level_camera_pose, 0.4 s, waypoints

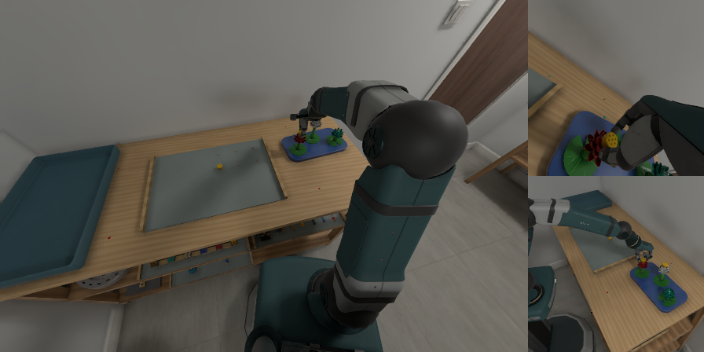R 164 491 613, 0 100 0, -1 0 100, 15, tips 16 26 125, 16 67 125, 7 45 70. Camera 615, 0 80 61, 100 0 0
R541623403500600500499500600015t500500500i500500500m500500500

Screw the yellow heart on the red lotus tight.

R541623403500600500499500600003t485509499i515491499m500500499
